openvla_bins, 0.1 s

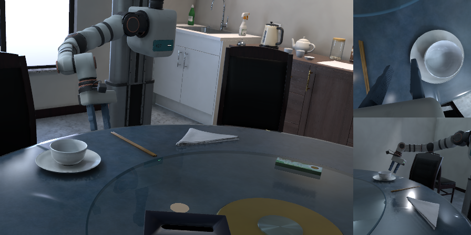R -263 30 1383, 16 99 -5, -58 6 -81, 49. Camera 576, 9 -95 -30

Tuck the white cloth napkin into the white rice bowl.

146 126 141 133 127 126 149
